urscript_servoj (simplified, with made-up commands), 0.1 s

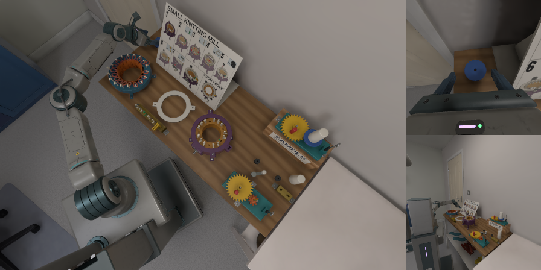R joints 1 88 -86 58 -109 -47 22, 693 -472 70, 18 -66 -73, -96 -26 0, 85. Torso joints 483. Base. Camera -108 -324 937, 24 -12 -96, -51 -86 -2
servoj([0.0176, 1.5397, -1.5079, 1.0096, -1.8980, -0.8132, 0.3891])
rq_move(58)
set_torso([0.483])
set_base([0.000, 0.000, 0.0000])

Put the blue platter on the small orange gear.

servoj([0.0876, 1.5746, -1.4976, 0.9255, -1.8893, -0.7884, 0.4069])
set_base([0.000, 0.000, -0.0002])
